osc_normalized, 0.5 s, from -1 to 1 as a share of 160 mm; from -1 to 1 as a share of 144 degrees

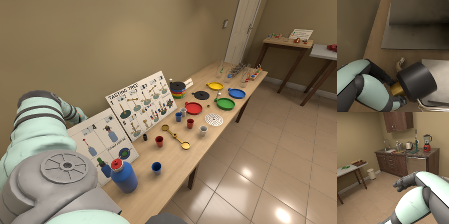R 501 -576 619, 80 24 -56, 29 -96 1, 81, tips 13 -10 103, 18 89 104, 3 90 105. L 261 655 33, -21 -52 -83, -79 -42 46, 8, tips 13 -25 104, 13 -55 105, 5 -37 54. Base. Head 34 38. Camera 97 50 646, 61 44 -66, 56 -83 -4

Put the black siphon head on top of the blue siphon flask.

[0.000, 0.000, 0.000, 0.000, 0.000, 0.000, -1.00, 0.000, 0.000, 0.000, 0.000, 0.000, 0.000, 0.000, 0.000, 0.000, -0.016, 0.052, 0.189, 0.007, -0.003, 0.007, 1.00, 0.000, 0.000, 0.000, 0.000, 0.000, 0.000, 0.000, -0.006, -0.003, 0.000, 0.000, 0.000, 0.000, 0.000]
